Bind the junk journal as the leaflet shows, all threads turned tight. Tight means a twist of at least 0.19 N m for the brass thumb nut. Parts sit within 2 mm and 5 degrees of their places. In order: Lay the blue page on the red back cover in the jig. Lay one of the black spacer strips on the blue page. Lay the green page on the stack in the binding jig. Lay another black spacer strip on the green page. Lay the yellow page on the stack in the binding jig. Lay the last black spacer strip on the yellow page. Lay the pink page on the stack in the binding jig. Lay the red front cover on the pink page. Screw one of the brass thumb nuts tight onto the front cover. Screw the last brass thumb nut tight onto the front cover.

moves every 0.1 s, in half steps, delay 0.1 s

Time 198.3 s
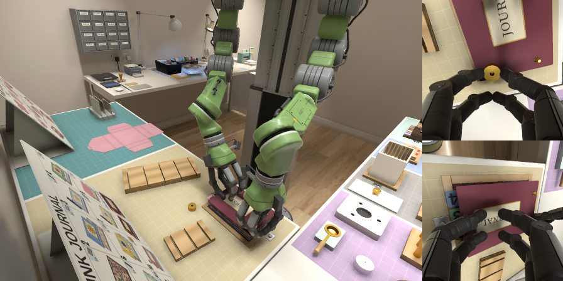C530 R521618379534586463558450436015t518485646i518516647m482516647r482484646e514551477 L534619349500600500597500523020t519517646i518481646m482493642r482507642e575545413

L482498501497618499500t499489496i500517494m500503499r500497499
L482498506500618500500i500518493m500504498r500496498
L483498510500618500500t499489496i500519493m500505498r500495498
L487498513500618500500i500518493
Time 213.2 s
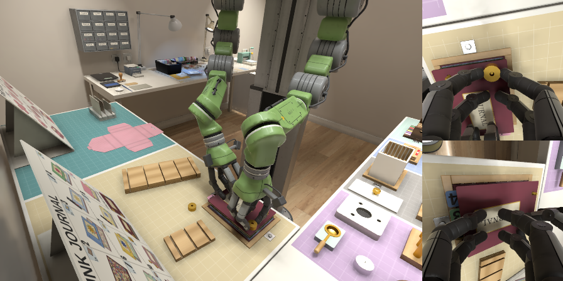C530 R521618379534586463558450436015t518485646i518516647m482516647r482484646e514550477 L530620357500600500415500448020t519517647i518481647m482489645r482512645e576551419

L500500500500500500500t500497499i500505499
L501498502500504500500t500499500i500502500
Lt500501500i500499500
Lt500502500m500499500r500501500
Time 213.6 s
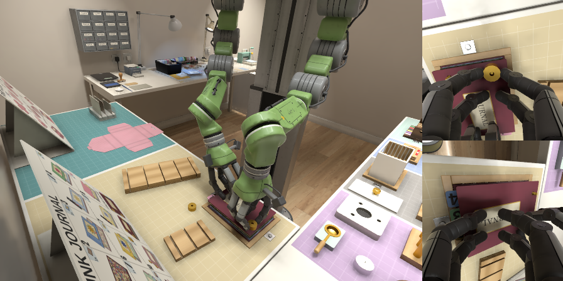C530 R521618379534586463558450436015t518485646i518516647m482516647r482484646e514550477 L530619357500600500414500449022t519518647i518480647m482488645r482512645e576551419

L498500501500488500500t500502500i500498500m500498500r500502500
L494500494500448500500t500502500i500498500m500497500r500503500
L490498487500406500500t500505500i500494500m500492500r500508500
L489498486500388500500t500506500i500493500m500490501r500510501
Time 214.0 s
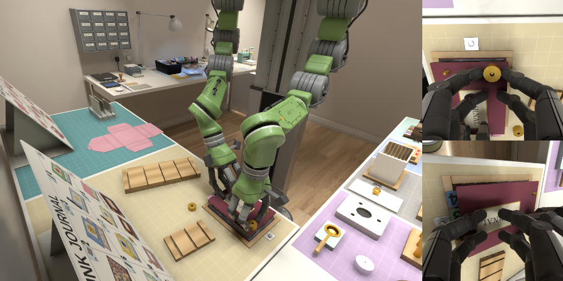C530 R521618379534586463558450436015t518485646i518516647m482516647r482484646e514550477 L529620355500600500437500422028t519521647i518477647m482485645r482516645e575550417

Rt501493502 L494498485498384501500i500497500
L500498484498384501500i500501500m500495501r500505501
L503498482501382502500m500497501
L506498483501382502500r500502500
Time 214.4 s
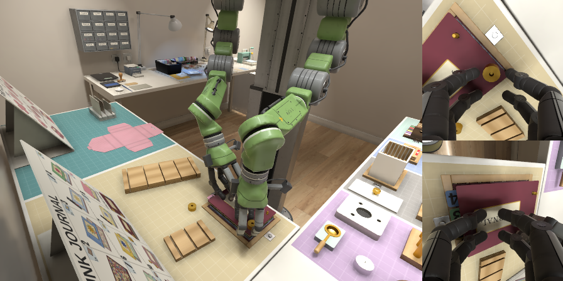C530 R521618378534586463558450436015t519485646i518516647m482516647r482484646e514550477 L529620352500600500519500402035t519525647i518475647m482476646r482524646e573546414

Rt500493502 L508498486500384500500
L513498490500384500500m500499500r500501500
L517500493500382500500
L519500496500382500500
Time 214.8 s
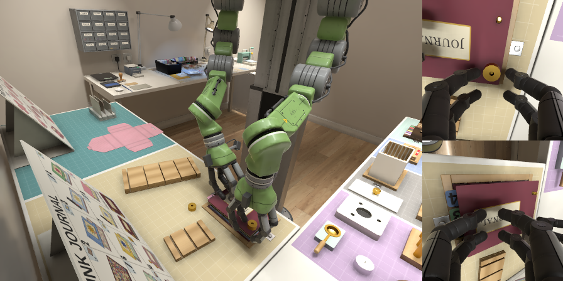C530 R521618378534586463558450436015t519484646i518516647m482516647r482484646e514550477 L531620349500600500587500451034t519525647i518475647m482475647r482525646e573543412

L518498499500384500500
L520498502500384500500
L517498506500384500500
Rt499493503 L516500511501382502500
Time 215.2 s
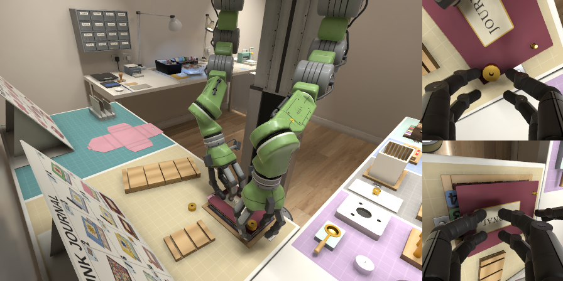C530 R521618378534586463558450436015t519484646i518516647m482516647r482484646e514550477 L535620349500600500594500534034t519525647i518475647m482475647r482525646e575541413

L515500514501382502500
L512500516500384500500
L508498518500384500500
L503498521500382500500
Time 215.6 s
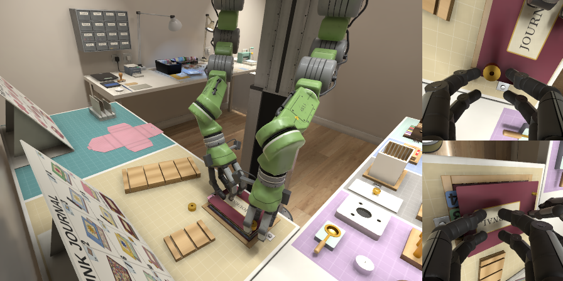C530 R521618379534586463558450436015t518485647i518516647m482516647r482484646e514550477 L538620352499600500534501594034t519525647i518475647m482475647r482525646e577538416

Rt500493502 L499500522500384500500
Re500500500 L495500519500384500500e503506512
L492500518501384502500e502508511
L489498516501382502500e499500505
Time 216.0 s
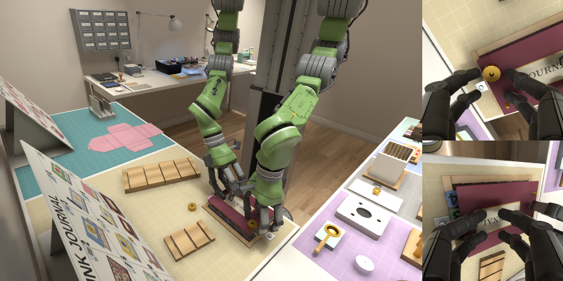C530 R521618379534586463558450436015t518485646i518516647m482516647r482484646e513550477 L537620356500600499451500587034t519525647i518475647m482475647r482525646e578538419

L485498514500382500500t500496500i500504500m500503500r500498501e495500503
Rt501493502 L484500512500382500500t500494500i500506500m500505500r500496501e493502500
L485498506500392500500t500494500i500506500m500505500r500495500
L489498502501428502500t500494500i500506500m500505500r500494500
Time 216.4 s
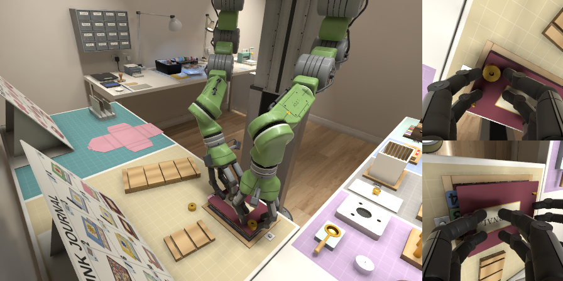C530 R521618379534586463558450436015t519485646i518516647m482516647r482484646e513550477 L534620358500600499402500520025t519520647i518479647m482479647r482521647e577537419

L494498501500470500500t500498499i500502499m500501499r500498499
L499500503500496500500t500495498i500508497m500506498r500493498
Rt500493503 L502500503500512500500t500491496i500516494m500513495r500487495
L508498502500552500500t500487495i500522491m500518493r500482493
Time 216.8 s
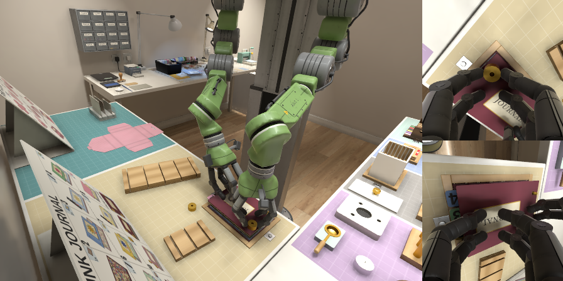C530 R521618378534586463558450436015t519485646i518516647m482516647r482484646e513550477 L533620358500600500401500511020t519517646i518481647m482486645r482513645e576537419

L515498498500594500500r500487494
L518498494500614500500t499486495i500522492m500508497r500492497
L515498491500616500500t499487495i500520492m500505498r500495498
L512498488498616501500t500488496i500519493m500504499r500496499
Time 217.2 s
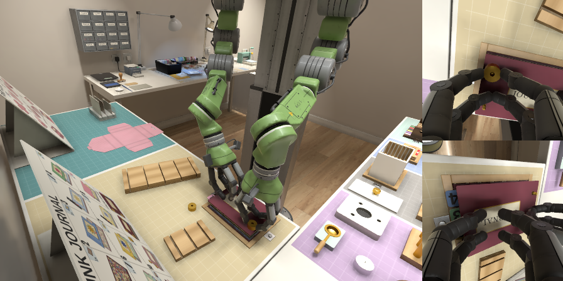C530 R521618379534586463558450436015t519485647i518516647m482516647r482484646e513550477 L536620356500600500436500577019t518517646i518482647m482494642r482506642e578539419

Rt499493502 L511498487498616501500t500490496i500517494m500502499r500498499
L507498484499618498500t500491497i500515495m500501500r500499500
L502498485499616498500t500492498i500513496m500499501r500501501
L498498485499616498500t500493498i500512496m500498501r500502501
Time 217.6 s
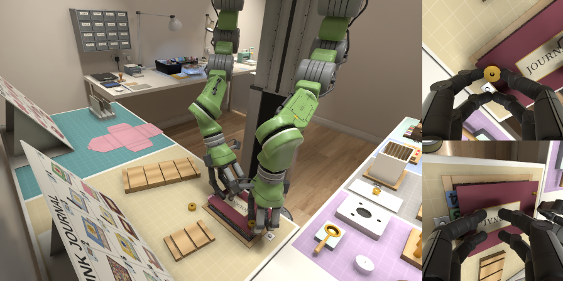C530 R521618379534586463558450436015t518485646i518516647m482516647r482484646e513550477 L537620352500600500526500596020t519517647i518481647m482492643r482507643e578542417

L495498484500618500500t500494498i500511497m500497501r500503501
Rt500492502 L491498485500618500500t500496498i500509497m500495501r500505501
L488498488498616501500t500497499i500507498m500495502r500505502
L486498492498616501500i500506498m500495502r500505502
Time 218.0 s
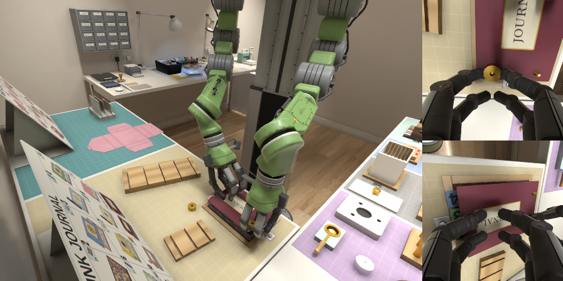C530 R521618379534586463558450436015t518485646i518516647m482516647r482484646e513550477 L536620349499600500585501552021t519517647i518480647m482488644r482511644e576544414

Re500500500 L483498494499616498500t499494498i500510497m500501500r500499500e489516490
L481498500499618498500t499493498i500512496m500503499r500497499
L481498504500618500500
L483498507500616500500t500495498i500510497
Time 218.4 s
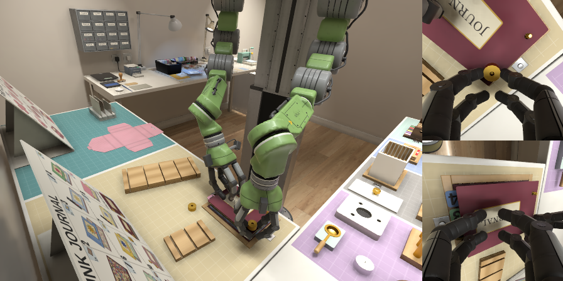C530 R521618379534586463558450436015t518485646i518516647m482516647r482484646e514550477 L532620348500600500595500469020t519516647i518481647m482489644r482511644e574546413

Rt501493502 L484498512498616501500i500509497m500499500r500501500
L488498514498616501500t500497499i500507498m500497501r500503501
L489498516499616498500
L492498518499618498500t499495498i500509497m500499500r500501500
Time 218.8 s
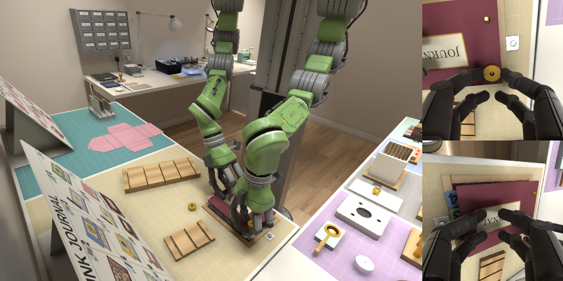C530 R521618378534586463558450436015t519485646i518516647m482516647r482484646e514550477 L529620351500600500539500408021t519517647i518480647m482487645r482512645e573549414

L498500520500618500500i500510497m500501500r500499500
Rt500492503 L502500520500616500500r500498499
L507500519499616498500t500494498i500512496m500503499r500497499
L510498517499616498500m500503499r500497499
